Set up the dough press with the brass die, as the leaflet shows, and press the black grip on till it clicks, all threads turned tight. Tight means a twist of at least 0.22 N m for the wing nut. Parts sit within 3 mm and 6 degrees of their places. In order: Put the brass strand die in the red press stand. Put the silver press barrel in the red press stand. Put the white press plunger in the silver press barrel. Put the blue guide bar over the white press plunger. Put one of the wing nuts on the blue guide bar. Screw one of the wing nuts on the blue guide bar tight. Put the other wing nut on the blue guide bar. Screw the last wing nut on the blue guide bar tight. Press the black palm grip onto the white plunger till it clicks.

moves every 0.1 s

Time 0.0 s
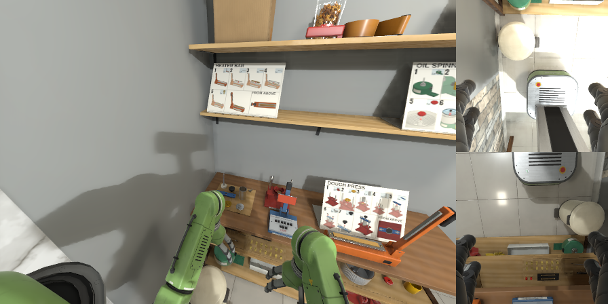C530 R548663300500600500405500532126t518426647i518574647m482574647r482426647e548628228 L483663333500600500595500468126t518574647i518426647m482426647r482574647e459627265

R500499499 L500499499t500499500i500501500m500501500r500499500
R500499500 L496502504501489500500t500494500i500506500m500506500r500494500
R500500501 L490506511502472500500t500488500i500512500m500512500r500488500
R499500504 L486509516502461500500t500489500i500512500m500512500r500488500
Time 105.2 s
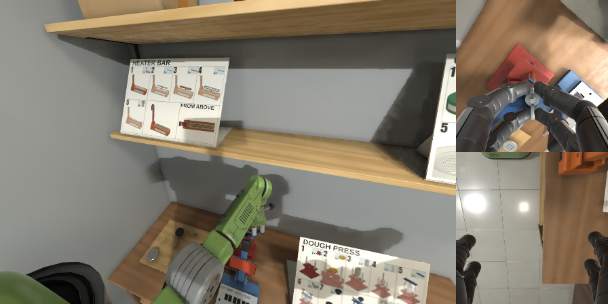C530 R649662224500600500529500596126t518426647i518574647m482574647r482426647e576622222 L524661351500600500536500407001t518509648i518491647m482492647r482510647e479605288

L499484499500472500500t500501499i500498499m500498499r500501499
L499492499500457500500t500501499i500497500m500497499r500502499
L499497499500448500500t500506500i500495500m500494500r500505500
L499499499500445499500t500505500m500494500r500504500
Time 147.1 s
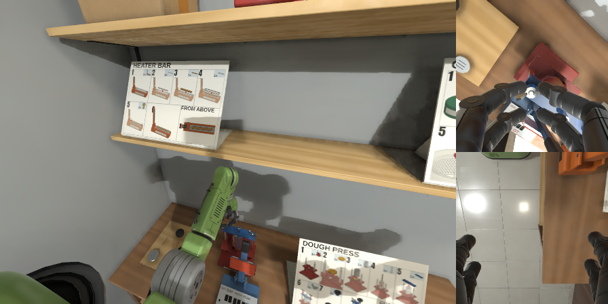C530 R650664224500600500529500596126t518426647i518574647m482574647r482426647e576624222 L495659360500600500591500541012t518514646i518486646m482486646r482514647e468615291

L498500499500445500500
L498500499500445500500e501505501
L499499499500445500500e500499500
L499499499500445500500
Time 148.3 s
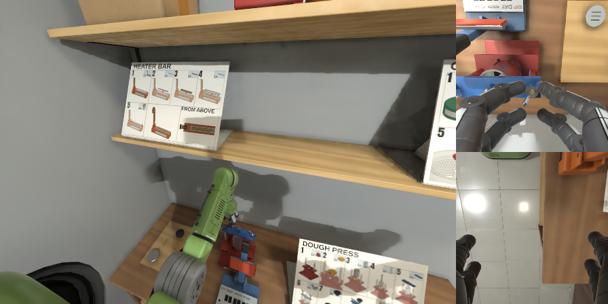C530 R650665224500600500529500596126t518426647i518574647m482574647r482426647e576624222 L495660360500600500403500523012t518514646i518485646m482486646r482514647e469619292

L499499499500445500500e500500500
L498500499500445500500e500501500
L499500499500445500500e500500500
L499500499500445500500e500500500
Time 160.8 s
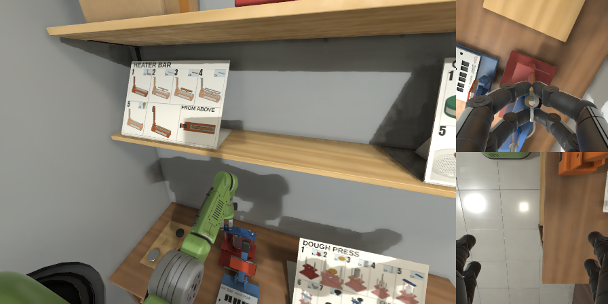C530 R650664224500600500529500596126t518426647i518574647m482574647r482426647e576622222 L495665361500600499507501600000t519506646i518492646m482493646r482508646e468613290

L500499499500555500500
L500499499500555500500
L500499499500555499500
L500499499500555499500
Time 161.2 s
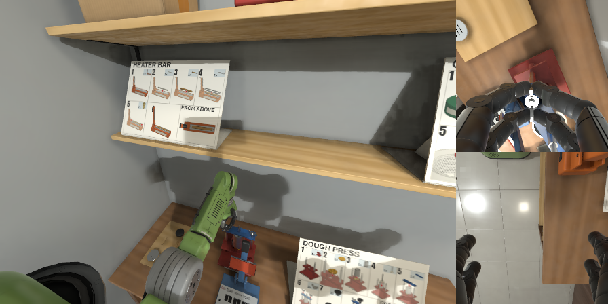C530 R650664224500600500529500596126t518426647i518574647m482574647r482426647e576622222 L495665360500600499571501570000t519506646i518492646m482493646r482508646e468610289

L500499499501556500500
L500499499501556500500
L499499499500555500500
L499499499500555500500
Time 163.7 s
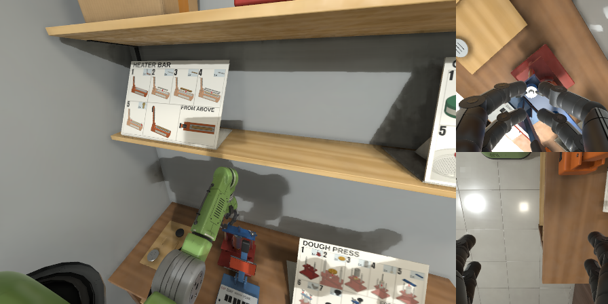C530 R650664224500600500529500596126t518426647i518574647m482574647r482426647e575622222 L495659360500600500579500561012t519514646i518486646m482486646r482514646e468617291

L498500500500445500500e501505501
L499500500500445500500
L499500499500445500500e501501501
L499500499500445500500e500498500
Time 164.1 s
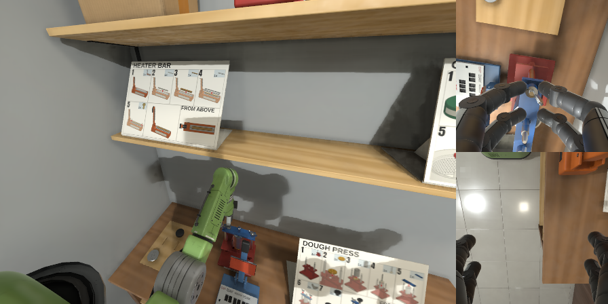C530 R650665224500600500529500596126t518426647i518574647m482574647r482426647e575622222 L495660360500600500508500600012t519514646i518486646m482486646r482515646e468619291

L499499499500445500500
Re500501500 L499500499500445500500e500500501
L499499500500445500500e500498501
L499499499500444500500e500500502
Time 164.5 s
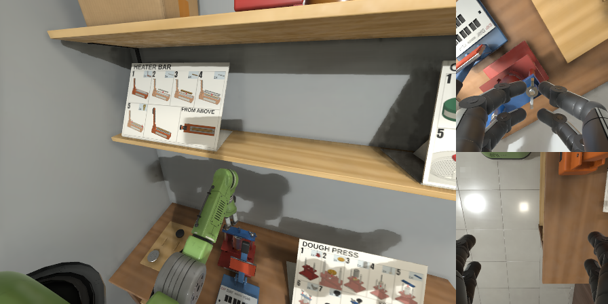C530 R650666224500600500529500596126t518426647i518574647m482574647r482426647e575623222 L495661360500600500432500574012t519514646i518486646m482486646r482515646e469620291

L498500499500444500500e500501501
L498499499500445500500e500500501
L499499499500445500500e500500502
L499500499500445500500e500501502
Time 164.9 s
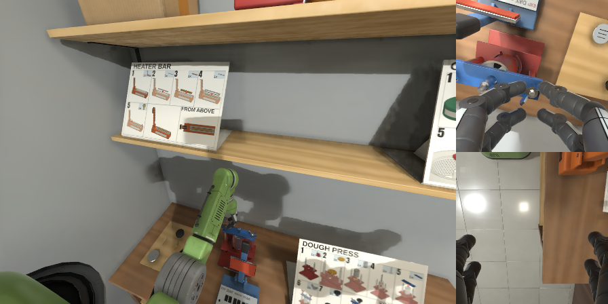C530 R650665224500600500529500596126t518426647i518574647m482574647r482426647e575623222 L495660360500600500400500499012t519514646i518486646m482486646r482515646e469620292

L499500499500445499500e500500501
L499499500500445499500e499499501
L499499500500444500500e500499501
L498500499500444500500e500501501
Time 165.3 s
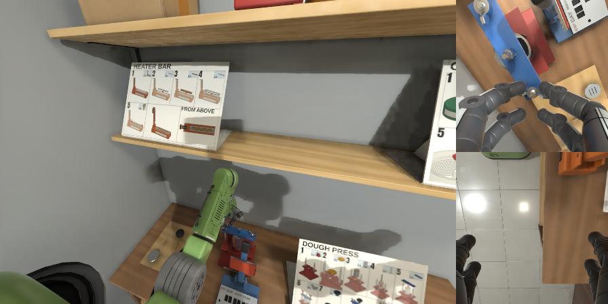C530 R650665224500600500529500596126t518426647i518574647m482574647r482426647e575623222 L495660360500600500426500433012t519514646i518486646m482486646r482515646e469620292

L499500499500445500500e500501500
L499499499500445500500
L499499499501445500500
L498502500501448500500
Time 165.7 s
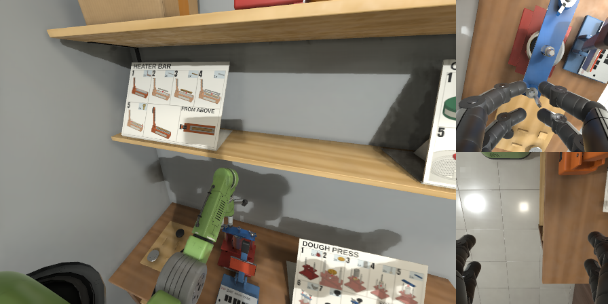C530 R650665224500600500529500596126t518426647i518574647m482574647r482426647e575623222 L495660360500600500500500400012t519514646i518486646m482486646r482515646e469622292

L499505499500454500500
L499511499500467500500e500510500
Re500499500 L499516499500481500500e500512499
L498512499500491500500
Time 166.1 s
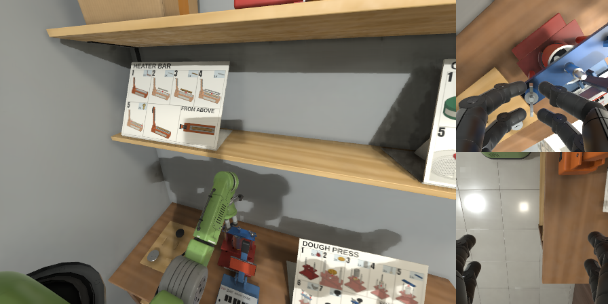C530 R650665224500600500529500596126t518426647i518574647m482574647r482426647e575623222 L495664360499600500556500417012t519514646i518486646m482486646r482515646e469627292

hold
hold
L499500499
Lt500498500i500502500m500502500r500498500
L499499499500501500500t500496500i500504500m500504500r500496500
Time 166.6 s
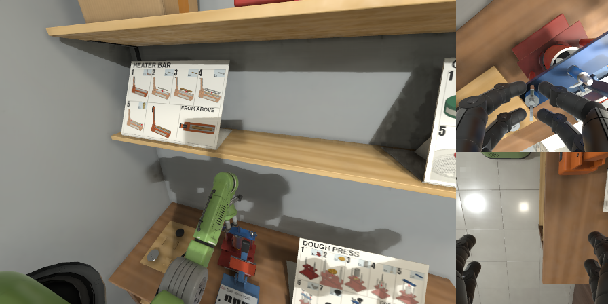C530 R650664224500600500529500596126t518426647i518574647m482574647r482426647e575622222 L495665360499600500560500420012t519514646i518486646m482486646r482514646e469628293

Lt500496500i500504500
L499500499500502499500t500496500i500504500m500504500r500496500
Lt500496500i500505500m500504500r500496500
L499500500500501500500t500496500m500504500r500496500
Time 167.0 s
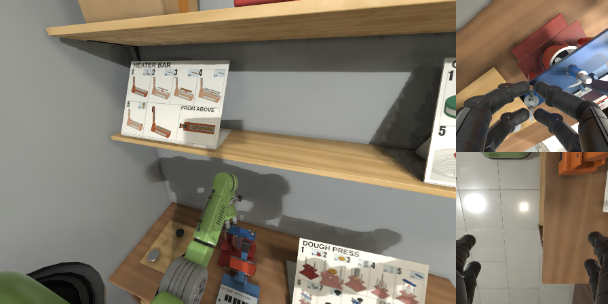C530 R650664224500600500529500596126t518426647i518574647m482574647r482426647e575622222 L495665360500600500558500419003t519509646i518490647m482490646r482510646e469628292

L499499500500501500500t500496500i500499500m500504500r500496500
L499500499500502500500t500497498i500505497m500504498r500496498
L499500499500504500500t500491495i500515493m500513494r500486493
L499500500500513500500t500486492i500524488m500521488r500479488
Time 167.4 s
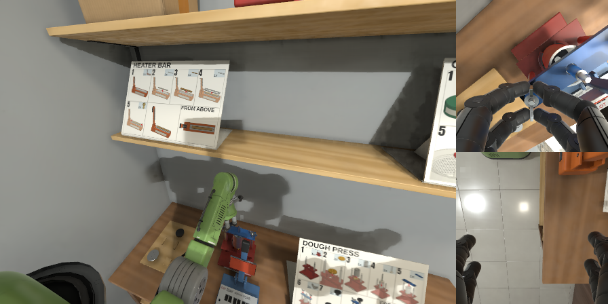C530 R650664224500600500529500596126t518426647i518574647m482574647r482426647e575622222 L495665360500600500555500417000t519507646i518491646m482492646r482508646e469628293

L499499499500525500500t500485492i500525486m500523487r500477487
L499499499500540500500i500524487m500522488
L499499499500550500500m500521488
L499499499500554500500
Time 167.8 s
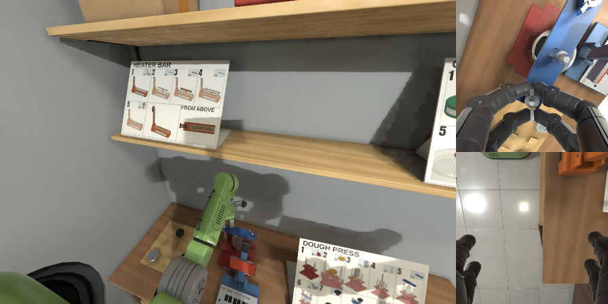C530 R650664224500600500529500596126t518426647i518574647m482574647r482426647e575622222 L495665360499600500504500400000t519506646i518492646m482493646r482508646e469625292

L499499499500555500500
L499499500500556499500e498488498
Re502503500 L499499500500555499500
L499499500500555500500
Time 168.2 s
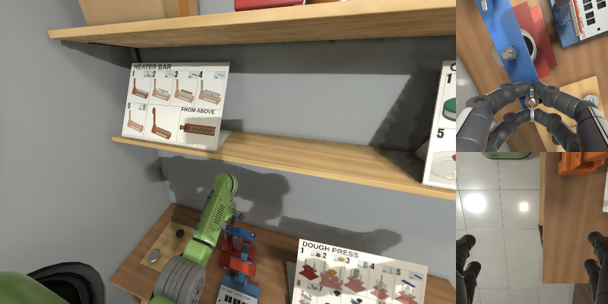C530 R650666224500600500529500596126t518426647i518574647m482574647r482426647e576624222 L496667360500600500429500430000t519506646i518492646m482494645r482508646e468622290

L499499500500555500500
L499499500500555500500
L499499500501555500500
L499499500501556500500
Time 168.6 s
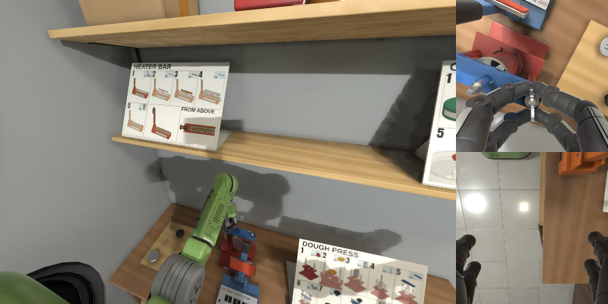C530 R650666224500600500529500596126t518426647i518574647m482574647r482426647e576624222 L495667360500600500400500504000t519506645i518492646m482494645r482508646e468618290

L499499500500555500500e500497500
L499499500500548500500m500519490
L499499500500538500500e500499501
L499499500500529500500e500501501
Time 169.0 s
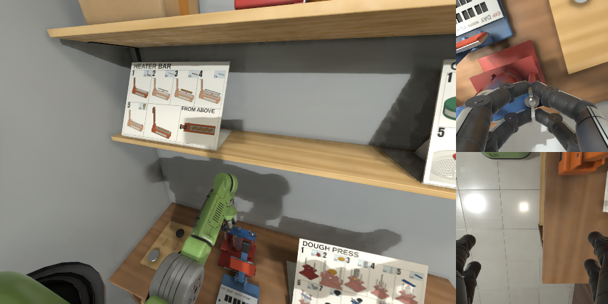C530 R650665224500600500529500596126t518426647i518574647m482574647r482426647e576624222 L495666360500600500426500567000t519505645i518491646m482495645r482510646e468617290

L499499500500522500500
L499499500500513500500
hold
Lt499488494r500475487
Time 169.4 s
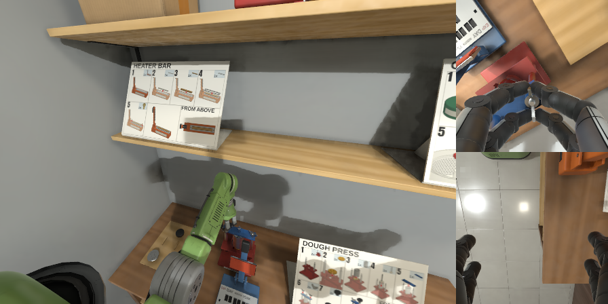C530 R650665224500600500529500596126t518426647i518574647m482574647r482426647e576624222 L495666360500600499441500581000t519504645i518490646m482495645r482510646e468616290

hold
L500499499501503500500
L500499500501515500500e500502500
L500499500500528500500
Re500499500 L499499500500530500500e500500501
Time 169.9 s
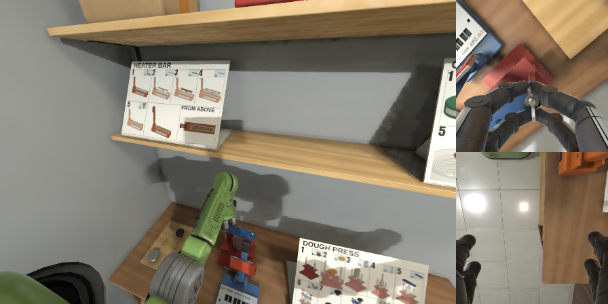C530 R650664224500600500529500596126t518426647i518574647m482574647r482426647e576623222 L495666360500600500453500588000t518504645i518490646m482495645r482510646e468616290

L500499500500524500500t500489494m500517491r500474486
L500499499500514500500
hold
hold
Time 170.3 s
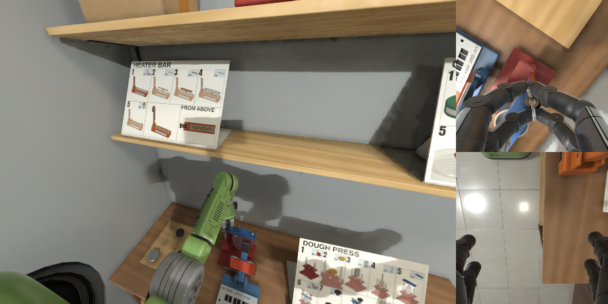C530 R650664224500600500529500596126t518426647i518574647m482574647r482426647e576623222 L495665360500600500479500598000t519504645i518489647m482496645r482511646e468616290

L499499499500509499500
L500499499500516499500
L500499500500516500500m500515491
L500499500500513500500
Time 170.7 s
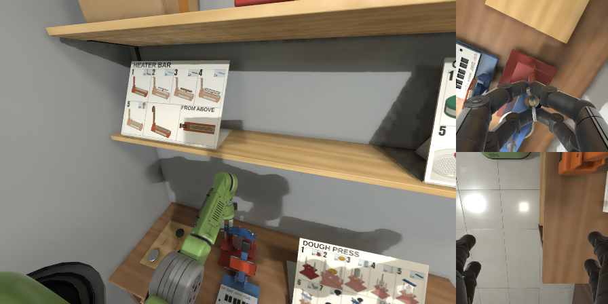C530 R650664224500600500529500596126t518426647i518574647m482574647r482426647e576623222 L495665360500600500492500600000t519504645i518489647m482497645r482511646e468615290

L500499499500508500500i500528485
Lt500491495m500515492r500472485
Lm500514492
hold
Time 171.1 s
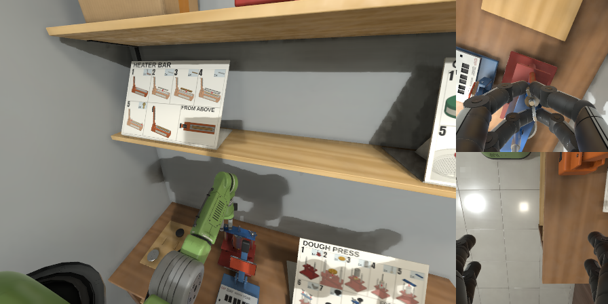C530 R650664224500600500529500596126t518426647i518574647m482574647r482426647e576623222 L495665360500600499500501600000t519503645i518488647m482497645r482511647e468615290

L500499499500503500500
L500499499500510500500
L500499499500515499500
L499499499500512499500
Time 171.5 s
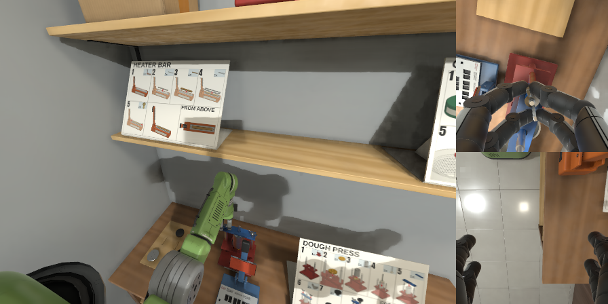C530 R650664224500600500529500596126t518426647i518574647m482574647r482426647e576623222 L495665360500600499510501600000t519503645i518488647m482497645r482511647e468614289

hold
hold
L500499499501497500500t500494496i500522489m500510494r500478489
L500499499501491500500t500498499i500508497m500504498r500492497
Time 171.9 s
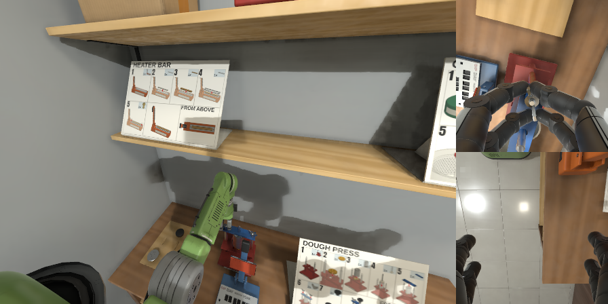C530 R650664224500600500529500596126t518426647i518574647m482574647r482426647e576623222 L495665360500600500508500600000t519504645i518489647m482496645r482511646e468614289

L500499499500488500500t500500499i500499500m500499500r500501500
L500498500500489500500t500500499i500498501
L499493500500493500500t500500499i500497500m500500499r500503500
L499488499t500501499i500497500m500500499r500504500
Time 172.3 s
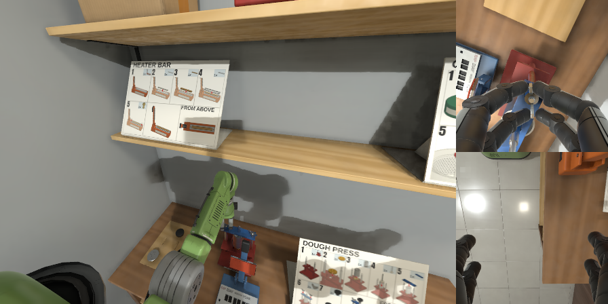C530 R650664224500600500529500596126t518426647i518574647m482574647r482426647e576623222 L495664360500600500495500600003t519507645i518488647m482492646r482512646e468615290

L497486499t500506500i500494500m500495499r500506500
L495486500t500514501i500490500m500487500r500511500
L491487502t500518502i500486500m500481501r500515500
L487490504t500519501i500483499m500480501r500517500
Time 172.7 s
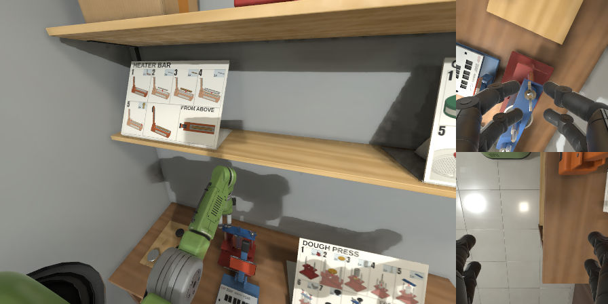C530 R650664224500600500529500596126t518426647i518574647m482574647r482426647e576623222 L493658361500600500495500600031t519523646i518476647m482479646r482525647e467611290

L479496507t499518501i500482500m500480501r500518500
L470502510500498500500t499517500i500483500m500482501r500517500
L461510513500488500500i500490500r500511500
L455516515500476500500m500493500r500504500
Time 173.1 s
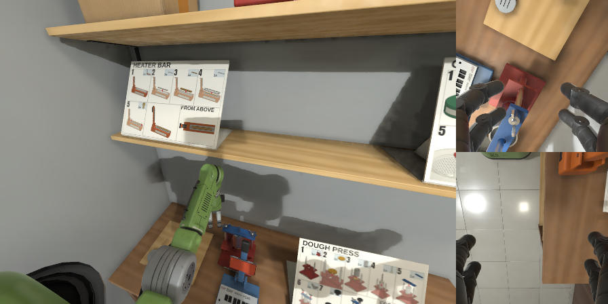C530 R650664224500600500529500596126t518426647i518574647m482574647r482426647e575623222 L479660366500600500482500598067t518541647i518458647m482459647r482543647e463612292

L453522515500468500500
L453526515500465500500
L455531513501465500500
L458534512501465501500
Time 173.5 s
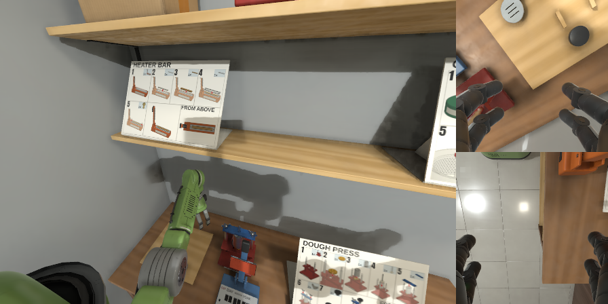C530 R650664224500600500529500596126t518426647i518574647m482574647r482426647e576623222 L460673373501600499436501577068t518542647i518458647m482457647r482543647e457619296

L459536511500464501500
L459535511501465501500
L459535511501468501500
L459534511501473500500
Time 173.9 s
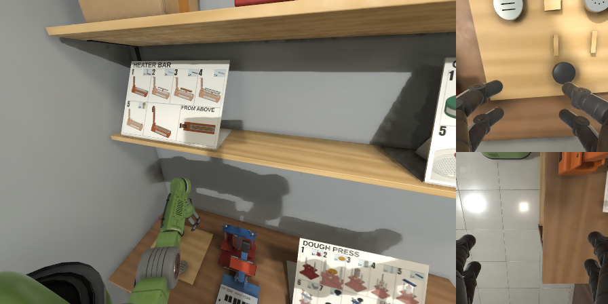C530 R650664224500600500529500596126t518426647i518574647m482574647r482426647e576623222 L442688378500600499407501537068t518542647i518458647m482457647r482543647e450627301

L463531510501485500500
L468527509
L475521507502499501500
L483515504
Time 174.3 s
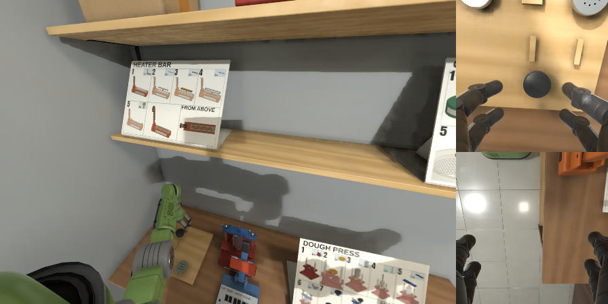C530 R650664223500600500529500596126t518426647i518574647m482574647r482426647e576623222 L430699382501600499404501528068t518542647i518458647m482457647r482543647e444629306

L491507502
hold
hold
hold
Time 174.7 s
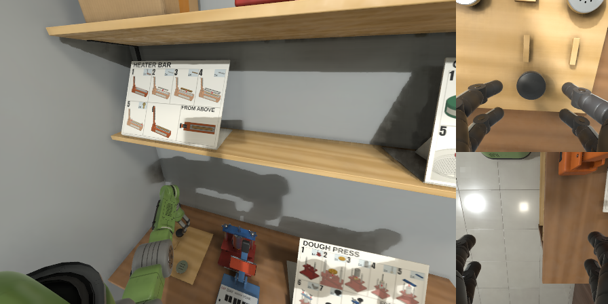C530 R650664223500600500529500596126t518426647i518574647m482574647r482426647e576623222 L428700382500600500404500528068t518542647i518458647m482457647r482543647e443630307

hold
hold
L501500499
hold
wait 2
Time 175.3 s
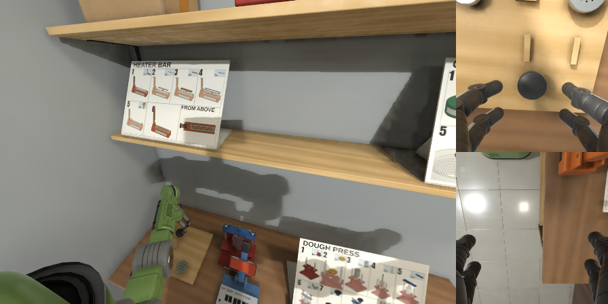C530 R650664223500600500529500596126t518426647i518574647m482574647r482426647e576623222 L429700382500600500404500528068t518542647i518458647m482457647r482543647e444630307

L500509499500501500500t500494500i500506500m500505500r500495500
L500519499500502500500t500489500i500511500m500511500r500489500
L500523498t500488500i500512500m500512500r500488500
L499521498t500488500i500512500m500512500r500488500
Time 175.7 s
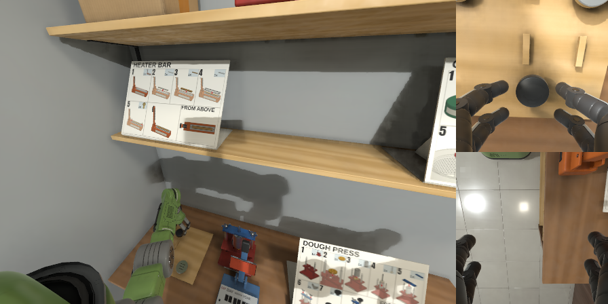C530 R650664224500600500529500596126t518426647i518574647m482574647r482426647e576623222 L429707382500600500405500530050t518533647i518466647m482466647r482534647e443631308

L499516499t500488500i500512500m500513500r500488500
L500511499t500489500i500512500m500513500r500488500
L500505499t500495499i500507498m500508498r500492498
Lt500485494i500522491m500523491r500478491
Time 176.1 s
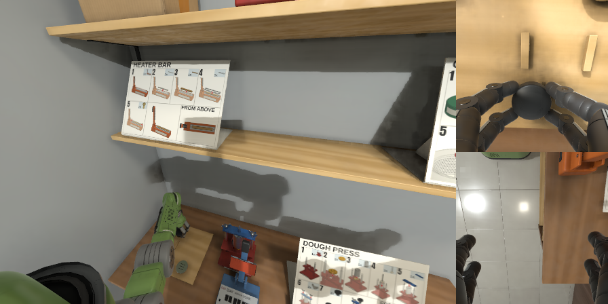C530 R650664223500600500529500596126t518426647i518574647m482574647r482426647e576623222 L429712382500600500405500530029t518522647i518477647m482476647r482523647e443632308

Lt500473486i500538479m500538479r500463480
Lt500471486i500539479m500540478r500461479
Lt500478490i500531485m500533484r500468485
Lt499478490i500532485
